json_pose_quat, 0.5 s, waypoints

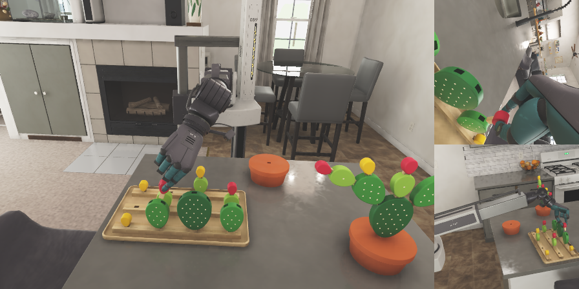R 877 -226 152, -9 -55 -83, 99 -16 0, 0, tips 16 33 122, 17 61 122, 7 33 70, -8 29 65, -17 31 57. Base. Camera 1416 -187 507, -89 12 -43, 13 99 2
{"arm": {"position": [0.877, -0.226, 0.152], "rotation": [0.187, 0.729, 0.620, -0.220], "gripper": 0.000, "thumb": [0.016, 0.033, 0.122], "index": [0.017, 0.061, 0.122], "middle": [0.007, 0.033, 0.070], "ring": [-0.008, 0.029, 0.065], "little": [-0.017, 0.031, 0.057]}, "base": [0.000, 0.000, 0.000]}

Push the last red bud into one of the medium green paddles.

{"arm": {"position": [0.878, -0.219, 0.146], "rotation": [0.211, 0.727, 0.606, -0.245], "thumb": [0.017, 0.046, 0.117], "index": [0.018, 0.049, 0.119], "ring": [-0.008, 0.029, 0.064], "little": [-0.016, 0.030, 0.058]}}
